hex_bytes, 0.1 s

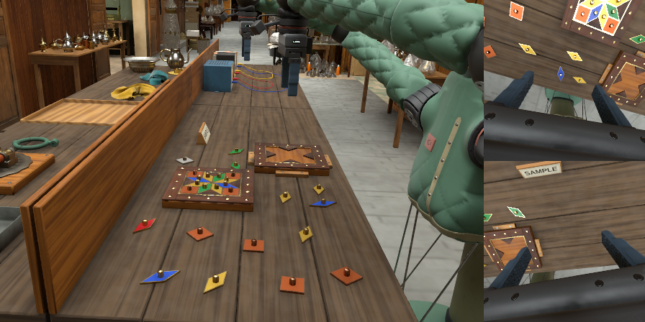R 20 187 1622, 0 100 0, -7 0 100, 110. L 116 185 1010, 0 100 0, -6 0 100, 91. Base. Camera 1318, 1 35 94, 100 -3 0

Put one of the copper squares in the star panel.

8047FA80080080080000085174189E7EE814813885800800800
